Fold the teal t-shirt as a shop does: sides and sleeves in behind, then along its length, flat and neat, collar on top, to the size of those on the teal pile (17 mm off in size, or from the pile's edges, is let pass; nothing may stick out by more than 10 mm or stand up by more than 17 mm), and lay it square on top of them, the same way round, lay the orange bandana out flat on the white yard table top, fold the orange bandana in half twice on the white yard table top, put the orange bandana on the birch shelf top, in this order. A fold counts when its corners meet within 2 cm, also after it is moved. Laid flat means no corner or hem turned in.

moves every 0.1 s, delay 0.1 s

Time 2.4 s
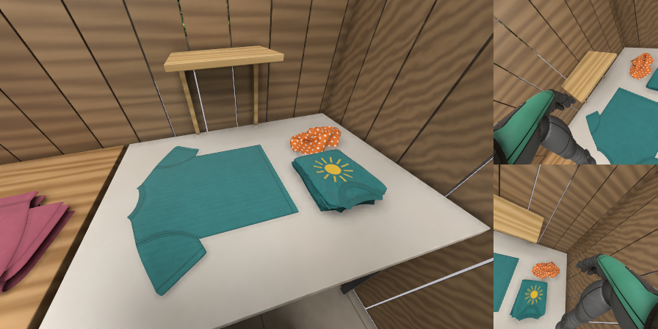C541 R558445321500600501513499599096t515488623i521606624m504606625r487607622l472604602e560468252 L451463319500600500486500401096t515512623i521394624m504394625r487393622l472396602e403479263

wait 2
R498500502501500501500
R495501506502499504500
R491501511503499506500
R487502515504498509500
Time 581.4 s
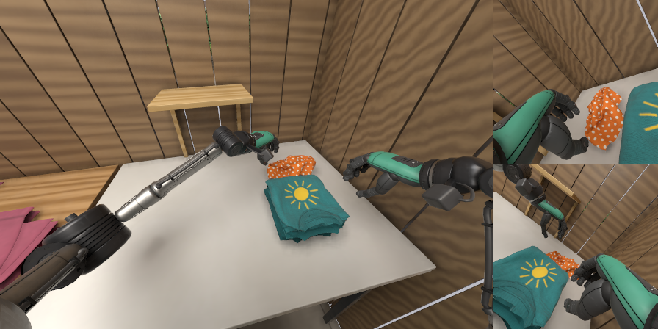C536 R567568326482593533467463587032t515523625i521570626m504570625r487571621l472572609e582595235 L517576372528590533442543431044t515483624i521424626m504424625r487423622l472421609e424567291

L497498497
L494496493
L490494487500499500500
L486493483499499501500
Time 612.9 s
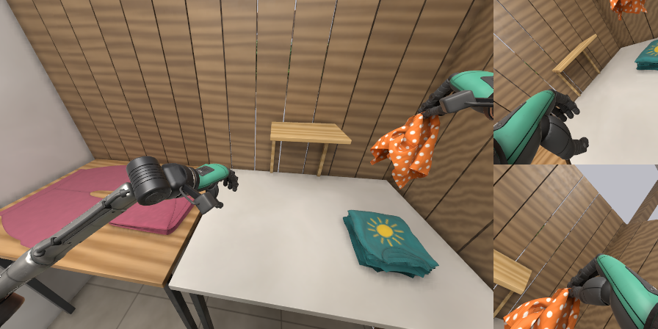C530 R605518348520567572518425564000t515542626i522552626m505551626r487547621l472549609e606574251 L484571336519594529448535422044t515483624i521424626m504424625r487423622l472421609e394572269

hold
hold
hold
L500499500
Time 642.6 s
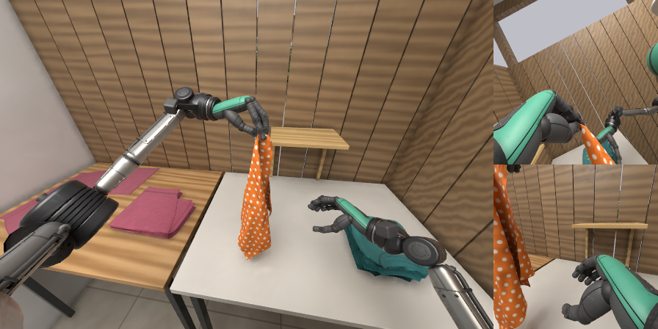C530 R549589335433567532506462592050t515514625i521579625m504580626r487579622l472582609e588599220 L508528342564569466430571511000t513452622i522452625m504454624r487453622l472451609e421550301

hold
hold
hold
hold
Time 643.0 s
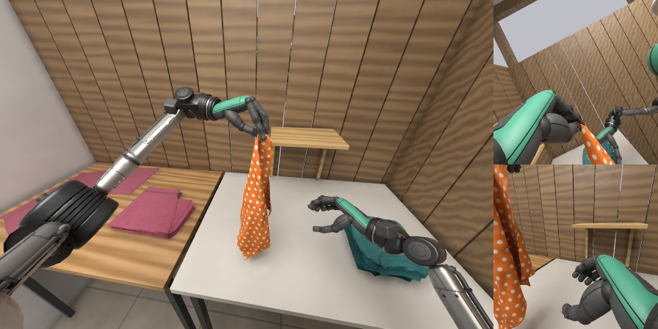C530 R549589335433567532506462592050t515514625i521579625m504580626r487579622l472582609e588599220 L508528342564569466430571511000t513452622i522452625m504454624r487453622l472451609e421550301

hold
hold
hold
hold
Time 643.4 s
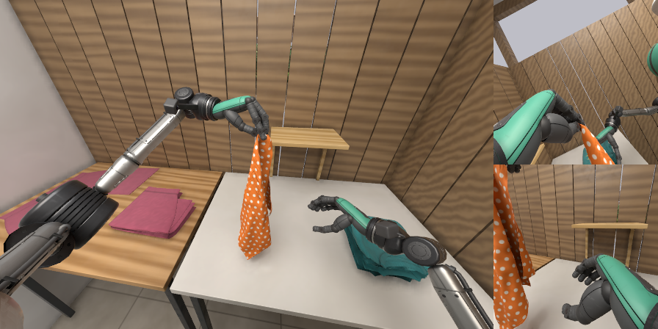C530 R549589335433567532506462592050t515514625i521579625m504580626r487579622l472582609e588599220 L508528342564569466430571511000t513452622i522452625m504454624r487453622l472451609e421550301

hold
hold
hold
hold
R499500501499500502500t500503500i500497500m500497500r500497500l500497500
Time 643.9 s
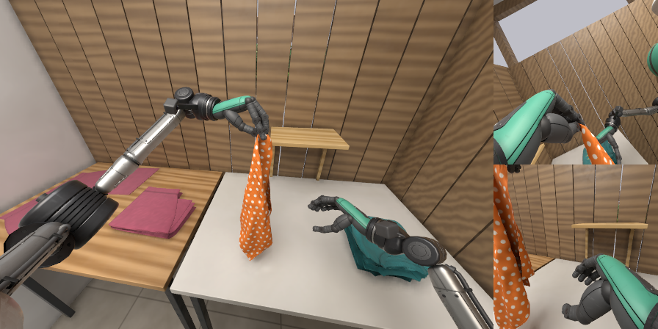C530 R549589335433567532506462592050t515514625i521579625m504580626r487579622l472582609e588599220 L508528342564569466430571511000t513452622i522452625m504454624r487453622l472451609e421550301

R498501502499499503500t500504500i500498500m500499500r500496500l500495500
R496502503498498505500t501516498i500492499m500496499
R495503504497497505500t500503500i500497500m500497500
R494505506495497507500t500510498i500494499m500495499
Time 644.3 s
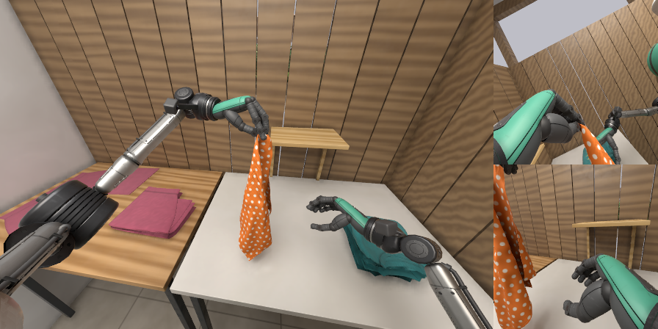C530 R548590336429564529506464593037t516523624i521574625m504577625r487576622l472577609e587599221 L508528342564569466430571511000t513452622i522452625m504454624r487453622l472451609e421550301

R493506507494496508500t499495500i500501500m500499500
R493506507494496510500
R492506507494495510500t500494501i500503501
R492506508494495510500
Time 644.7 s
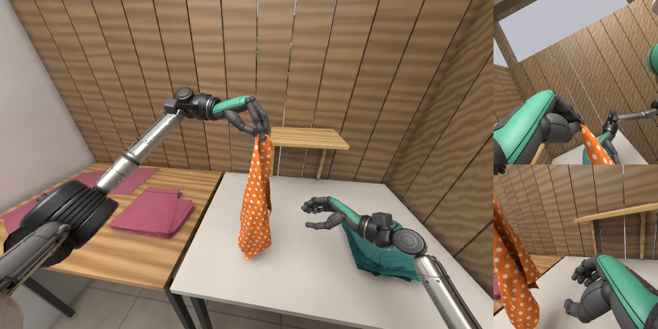C530 R545592338420557520504472596038t515521624i521573625m504575625r487576622l472577609e586600225 L508528342564569466430571511000t513452622i522452625m504454624r487453622l472451609e421550301

R491506508494495510500
R491507507493495510500
R491507507493495510500
R492507508494496510500
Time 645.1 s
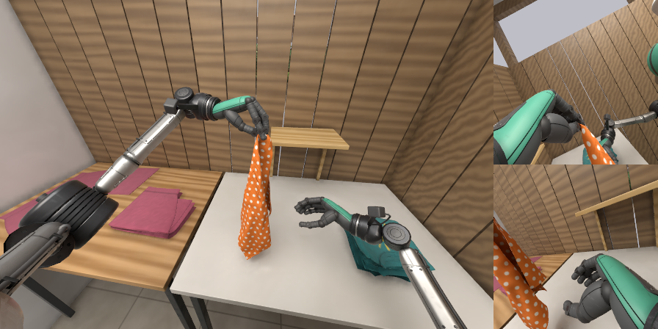C530 R541595341412546509500482598040t515519624i521575626m504575625r487575622l472577609e584600231 L508528342564569466430571511000t513452622i522452625m504454624r487453622l472451609e421550301

R492507508494496510500
R491507507494495510500
R491507507493495510500
R491506507494495509500
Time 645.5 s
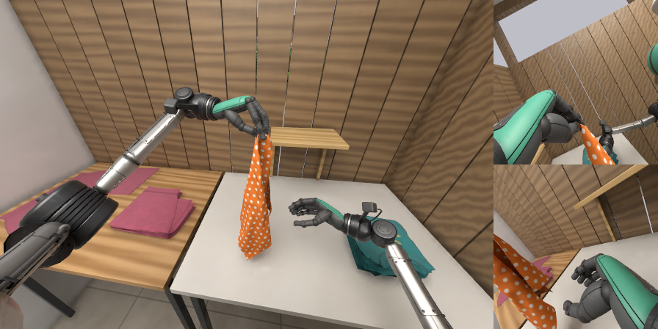C530 R537597344406534499496490599040t515519624i521575626m504575625r487575622l472577609e581600237 L508528342564569466430571511000t513452622i522452625m504454624r487453622l472451609e421550301

R492506507494496509500
R493505506495497508500
R494504505496497506500
R495503503497498504500
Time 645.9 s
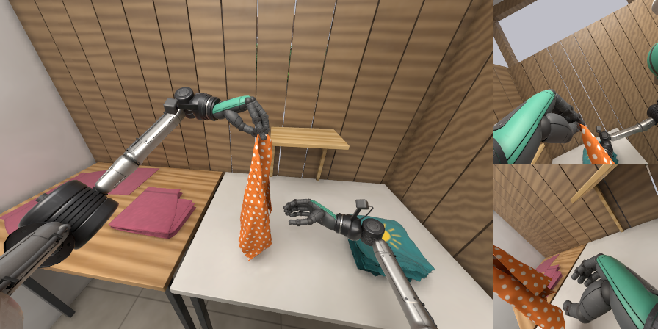C530 R534599346403522492491497600040t515519624i521575626m504575625r487575622l472577609e577599242 L508528342564569466430571511000t513452622i522452625m504454624r487453622l472451609e421550301

R497503503498498503500
R499502501498499502500
hold
hold
